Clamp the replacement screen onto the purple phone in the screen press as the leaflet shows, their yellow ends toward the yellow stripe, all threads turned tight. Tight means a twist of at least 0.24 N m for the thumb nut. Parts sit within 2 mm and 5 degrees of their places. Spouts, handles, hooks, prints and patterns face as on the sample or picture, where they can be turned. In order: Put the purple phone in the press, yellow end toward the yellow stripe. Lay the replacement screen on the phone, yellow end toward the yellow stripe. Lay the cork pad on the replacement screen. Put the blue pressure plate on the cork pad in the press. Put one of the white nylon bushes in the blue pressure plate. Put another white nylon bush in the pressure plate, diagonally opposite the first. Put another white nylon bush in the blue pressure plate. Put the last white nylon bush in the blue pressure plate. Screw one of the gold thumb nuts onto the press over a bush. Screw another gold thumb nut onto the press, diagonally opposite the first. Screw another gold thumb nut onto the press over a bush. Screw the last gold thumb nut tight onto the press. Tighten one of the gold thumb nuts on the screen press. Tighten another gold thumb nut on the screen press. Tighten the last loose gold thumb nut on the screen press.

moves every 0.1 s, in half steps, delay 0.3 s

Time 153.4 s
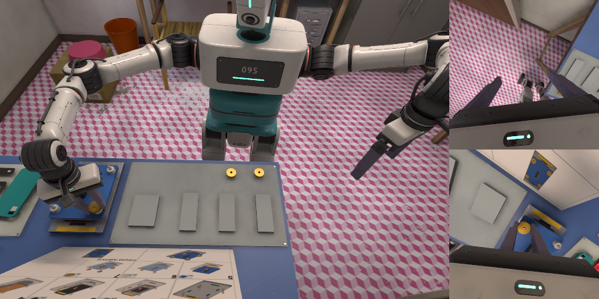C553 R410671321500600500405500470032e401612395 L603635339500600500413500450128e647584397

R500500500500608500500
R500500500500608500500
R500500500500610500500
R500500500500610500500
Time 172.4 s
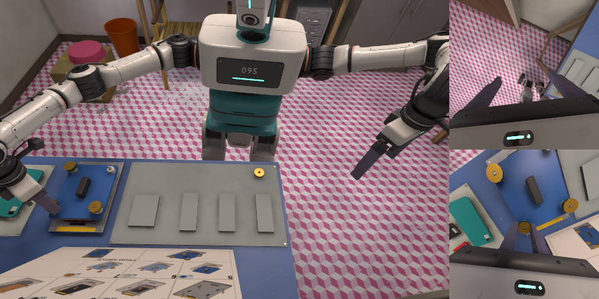C553 R379671322500600500581500442032e404614392 L603635339500600500413500450128e647584397

R500500500500604500500
R500500500500608500500
R500500500500608500500
R500500500500608500500
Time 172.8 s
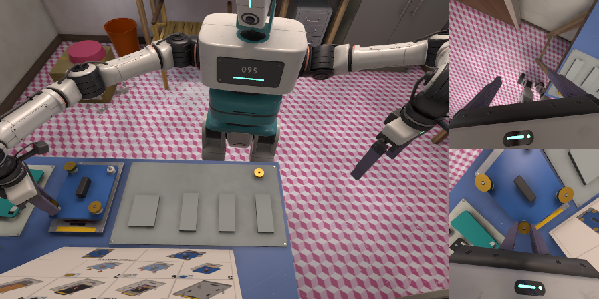C553 R379671322500600500558500419032e403613392 L603635339500600500413500451128e647584397

R500500500500610500500e500496496
R500500500500610500500
R500500500500608500500
R500500500500608500500
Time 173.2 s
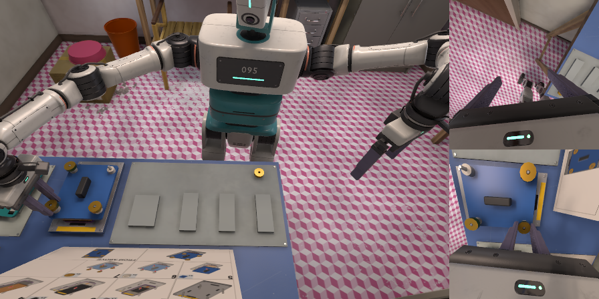C553 R379671322500600500481500402032e403614392 L603635339500600500413500450128e647584397

R500500500500608500500
R500500500500608500500
R500500500500608500500e502494497
R500500500500610500500
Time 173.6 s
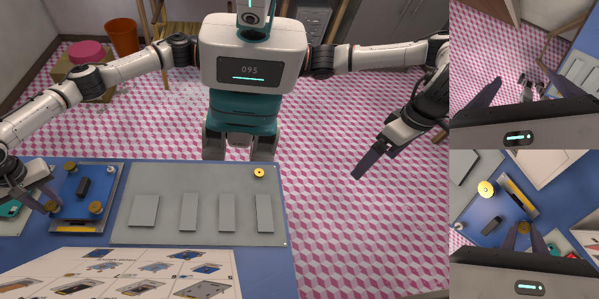C553 R379671322500600500422500438032e403614392 L603635339500600500413500450128e647584397

R498500499500610500500
R498500499500608500500
R498500499500608500500
R498500499500610500500
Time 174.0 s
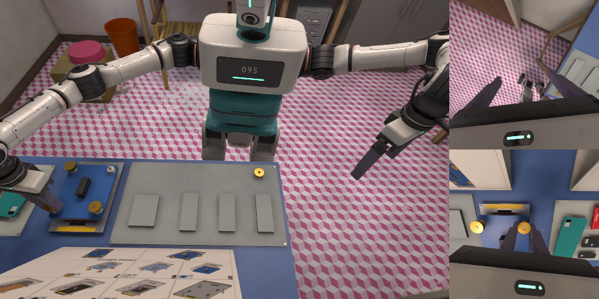C553 R379671322500600500403500525032e404614392 L603635339500600500413500450128e647584397

R498500499500610500500e500498500 Le500500500
R498500499500608500500
R498500499500608500500
R498500499500608500500
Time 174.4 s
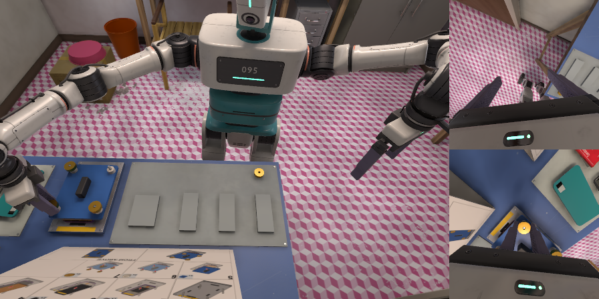C553 R379671322500600500452500587032e404615392 L603635339500600500413500450128e647584397

R498500499500608500500
R498500499500610500500e499498502 Le500500500
R498500499500610500500
R498500499500608500500
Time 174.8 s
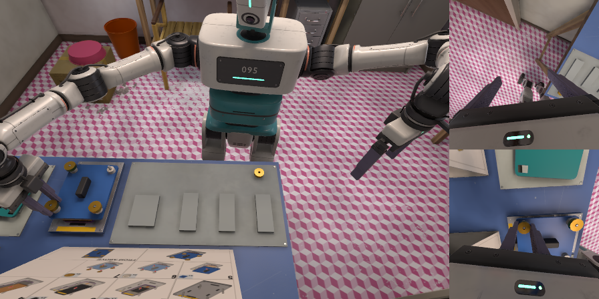C553 R379671322500600500520500598032e404615391 L603635339500600500413500450128e647584397

R500500500500608500500
R500500500500602500500
R500500500500564500500
hold
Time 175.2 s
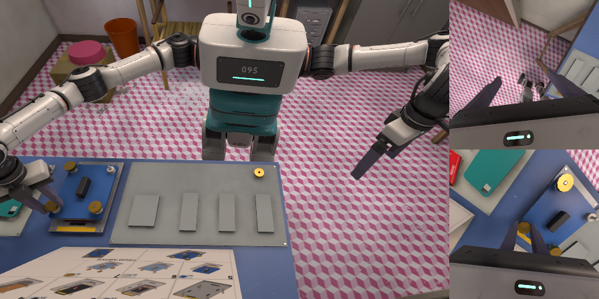C553 R379671322500600500590500544032e404615391 L603635339500600500413500450128e647584397

R500500500500504500500
hold
hold
R500500500500500500510
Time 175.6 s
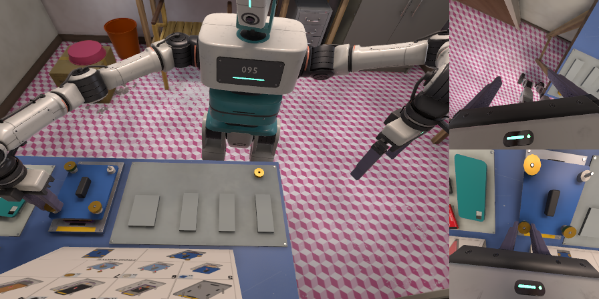C553 R379671322500600500600500496032e404616391 L603635339500600500413500450128e647584397

R500500500500500500508
hold
hold
R500500500500492500500
R500500500500454500500e499492502 Le500500500
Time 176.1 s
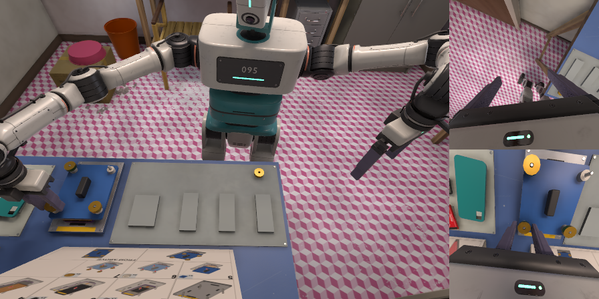C553 R379671322500600500600500496042e404616391 L603635339500600500413500450128e647584397

R500500500500414500500
R499500502500396500500
R500500500500392500500
R500500500500392500500
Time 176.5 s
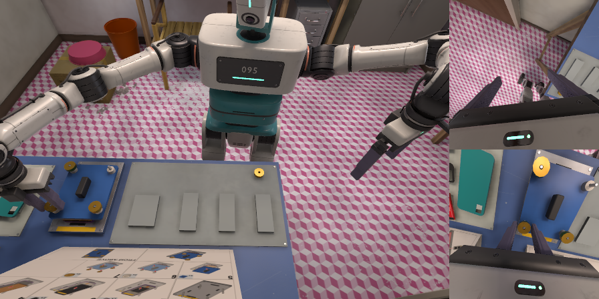C553 R379671322500600500598500519040e404615392 L603635339500600500413500450128e647584397

R501500498500392500500
R500500500500390500500e502494501
R500500500500390500500
R500500500500392500500
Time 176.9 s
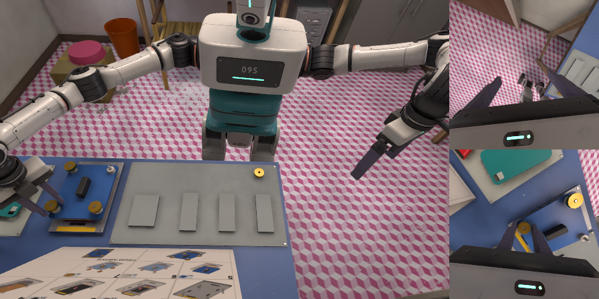C553 R379671322500600500554500584040e404615392 L603635339500600500413500450128e647584397

R500500500500392500500
R500500500500392500500
R500500500500392500500
R500500500500392500500e500492500 Le499500502
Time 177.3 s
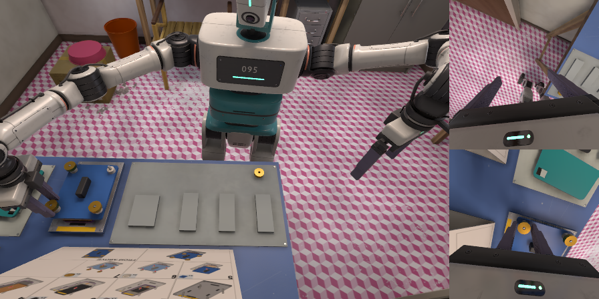C553 R379671322500600500476500597040e404615392 L603635339500600500413500450128e648583397

R500500500500392500500
R500500500500392500500
R500500500500390500500
R500500500500390500500
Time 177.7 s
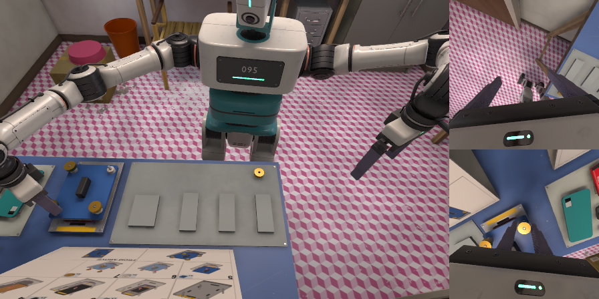C553 R379671321500600500413500549040e404614392 L603635339500600500413500450128e647583397

R500500500500392500500
R500500500500392500500
R500500500499392502500e497492501
R500500500499392502500
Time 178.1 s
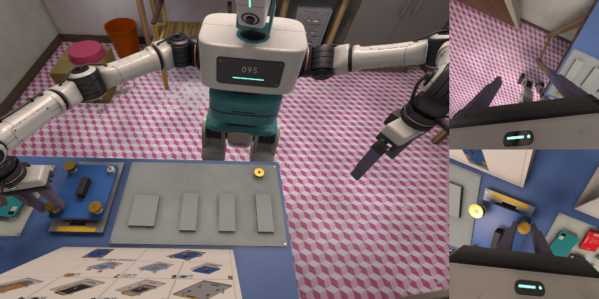C553 R379671322501600500405501470040e404614392 L603635339500600500413500450128e647583397

R499500502500392500500
R500500500500392500500
R500500500500392500500
R500500500500392500500
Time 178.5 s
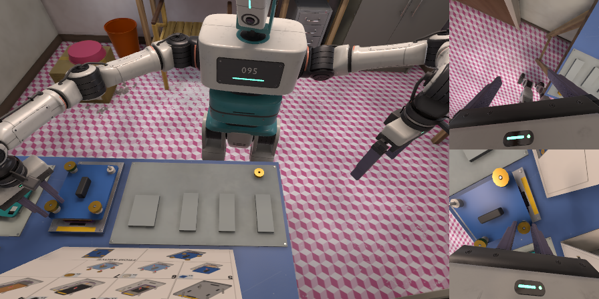C553 R379671322500600500456500410040e403613392 L603635339500600500413500450128e647584397

R500500500500390500500
R500500500500390500500e500492500
R500500500500400500500
R498500499500438500500
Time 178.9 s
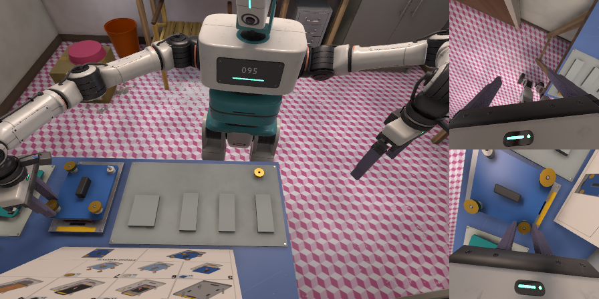C553 R379671322500600500535500406040e404614392 L603635339500600500413500450128e647584397

R498500499500476500500
R500500500
R500500500500502500489
R500500500
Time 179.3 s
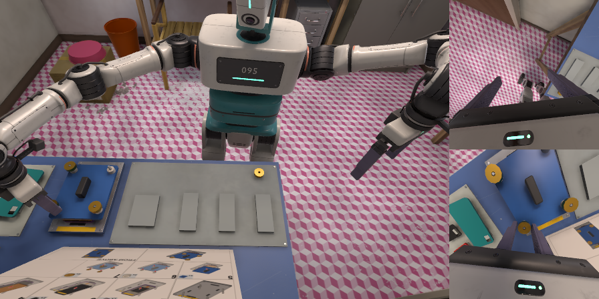C553 R379671322500600500581500442040e404613392 L603635339500600500413500450128e647584397

hold
hold
R500500500500506500500
R500500500500544500500
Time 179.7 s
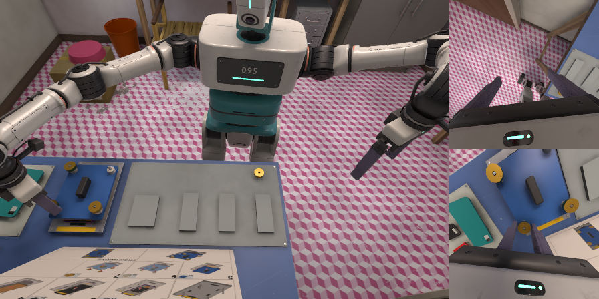C553 R379671322500600500581500442033e404613392 L603635339500600500413500450128e647584397

R500500500500586500494
R500500500500606500500
R500500500500608500500
R500500500500608500500e499496502
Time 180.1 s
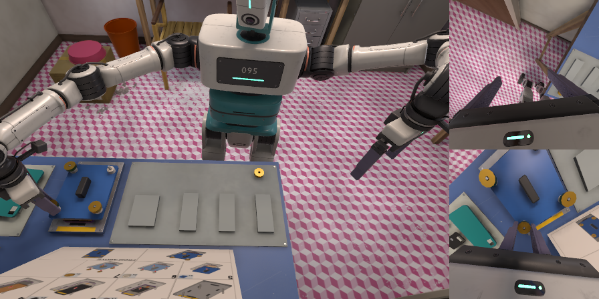C553 R379671322500600500566500425033e404613392 L603635339500600500413500450128e647584397

R500500500500608500500
R500500500500608500500
R500500500500610500500
R500500500500610500500
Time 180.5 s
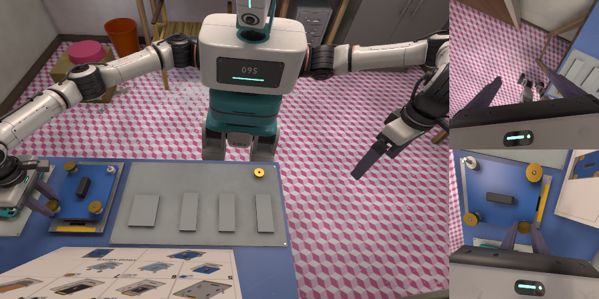C553 R379671322500600500491500400033e404613392 L603634339500600500413500451128e647584397

R500500500500608500500
R500500500500608500500e499498497
R500500500500608500500
R500500500500608500500
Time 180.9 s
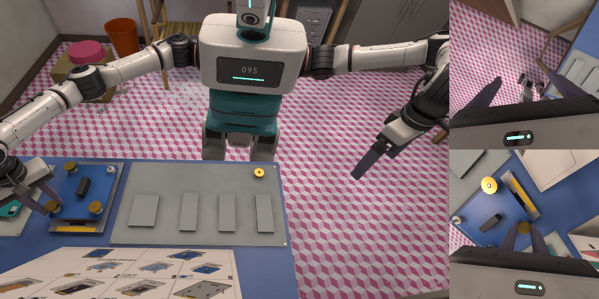C553 R379671322500600500421500438033e403614392 L603635339500600500413500450128e647584397

R498500499502610501500
R498500499500610500500e503496495
R498500499500608500500
R498500499500608500500
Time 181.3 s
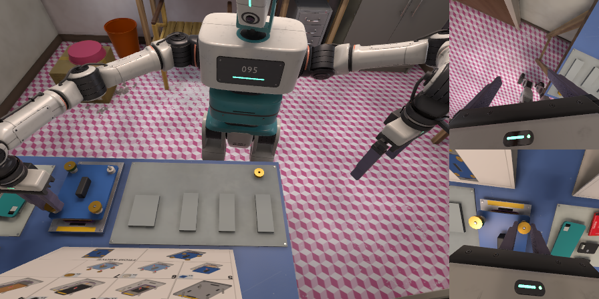C553 R379671322500600500401500514033e403614392 L603635339500600500413500450128e647583398

R498500499500610500500
R498500499500610500500
R498500499500608500500e500496500 Le500500500
R498500499500608500500
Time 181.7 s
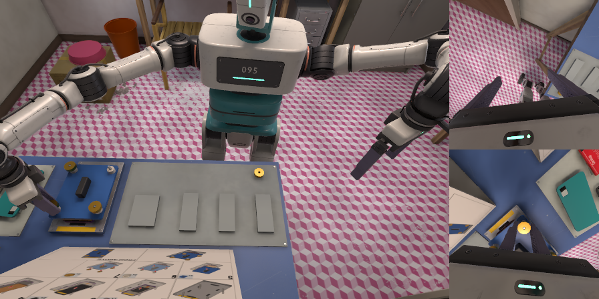C553 R379671322500600500443500582033e404614392 L603635339500600500413500450128e647584398

R498500499500608500500
R498500499500610500500
R498500499500610500500
R498500499500608500500
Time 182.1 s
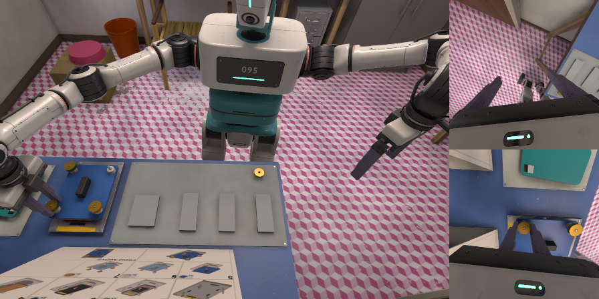C553 R379671322500600500520500598033e404614392 L603635339500600500413500450128e647583397

R498500499502608501500e500496500 Le500500500
R500500500502608501500
R499500502500602500500
R500500500500564500500
